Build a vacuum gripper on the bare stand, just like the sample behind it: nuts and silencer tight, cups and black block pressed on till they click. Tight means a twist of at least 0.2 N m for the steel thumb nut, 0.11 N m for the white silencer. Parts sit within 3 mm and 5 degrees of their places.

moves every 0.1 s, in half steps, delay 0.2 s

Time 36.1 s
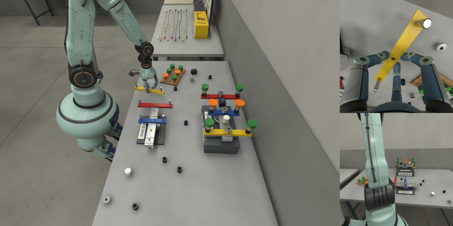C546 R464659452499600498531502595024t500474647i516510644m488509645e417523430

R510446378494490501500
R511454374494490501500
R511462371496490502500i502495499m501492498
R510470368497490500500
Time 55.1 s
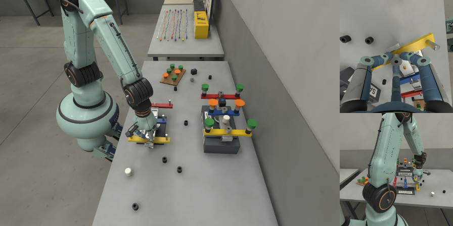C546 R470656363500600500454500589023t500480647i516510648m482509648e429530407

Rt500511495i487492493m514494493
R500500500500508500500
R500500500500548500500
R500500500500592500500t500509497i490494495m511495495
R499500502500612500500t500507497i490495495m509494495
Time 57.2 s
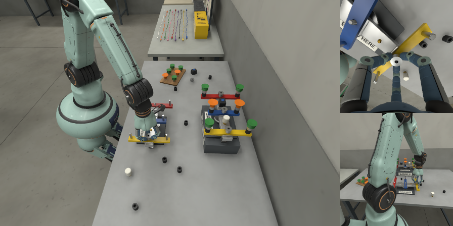C546 R471656364500600500495500400020t500481647i516508646m484509647e429530407

R498500499500616500500
R498500499500614500500
R498500499500616500500
R498500499500616500500
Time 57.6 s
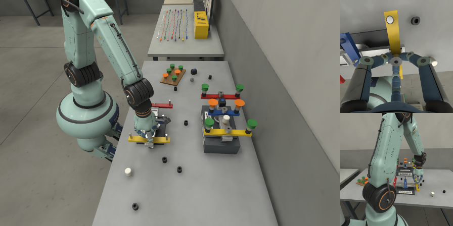C546 R471656363500600500420500440020t500481646i515509647m483509647e429530407

R500500500500616500500
R500500500500616500500
R499500502500606500500t500508497i491496496m509494496
R499500502500570500500t500503499i497498499m503498499
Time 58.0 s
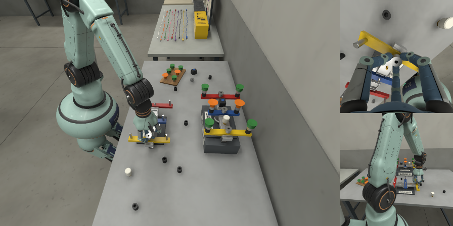C546 R471656363500600500403500524020t500482646i515509647m483509647e429530407

R500500500500528500500t500499500i501500500m499500500
R500500500500508500500t500497500i502502500m497501500
Rt500497500i502502500m497501500
hold
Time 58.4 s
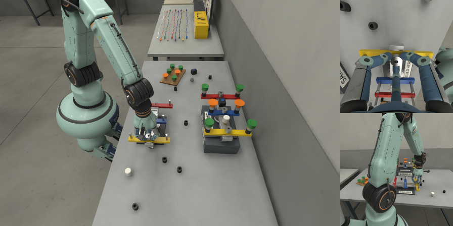C546 R471656363500600500416500554023t500480647i517509647m482510647e429530407

Ri502501500
R500500500500492500500m500501500
R500500500500450500500
R500500500498406499500
R500500500498388499500
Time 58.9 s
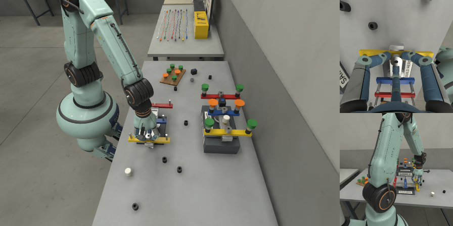C546 R471656363500600500412500548029t500477647i519511647m480511647e429530407

R500500500500386500500
R500500500499386502500
R500500500499384502500
R500500500500384500500
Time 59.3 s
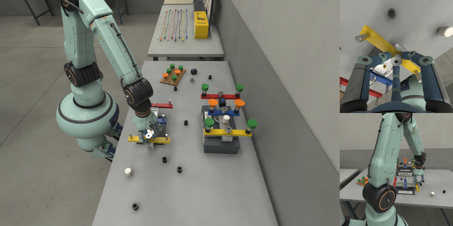C546 R471656363500600500406500467029t500477647i519511647m480511647e429530407

R500500500500384500500
R500500500500384500500
R500500500500386500500
R500500500500386500500
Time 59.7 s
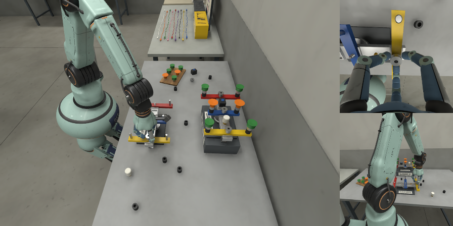C546 R471656363500600500466500406029t500477647i519511647m480511647e429530407

R500500500500384500500
R500500500500384500500
R500500500499384502500
R500500500499386502500
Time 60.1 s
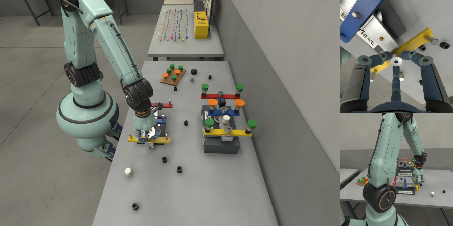C546 R471656363501600500551500414029t500477647i519511647m480511647e429530407

R500500500500386500500
R500500500500384500500
R500500500500384500500
R500500500500384500500
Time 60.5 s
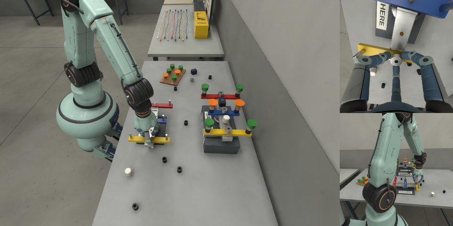C546 R471656363500600501599500484029t500477647i519511647m480511647e429530407

R500500500499384502500
R500500500497386500500
R500500500498384499500
R500500500500386500500
